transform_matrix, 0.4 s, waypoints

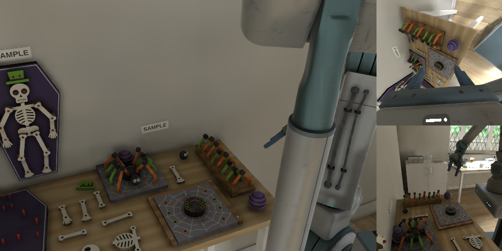R 389 -53 205, 33 51 -79, -73 -40 -56, 76. Base. Camera -430 365 846, 83 -17 -52, -18 -98 2
matrix: 0.604 -0.725 0.331 0.389 -0.760 -0.400 0.513 -0.053 -0.239 -0.561 -0.792 0.205; gripper: 0.076
base: 0.000 0.000 0.000

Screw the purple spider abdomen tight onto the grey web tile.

matrix: 0.920 -0.372 0.123 0.410 -0.390 -0.901 0.190 -0.035 0.040 -0.222 -0.974 0.169
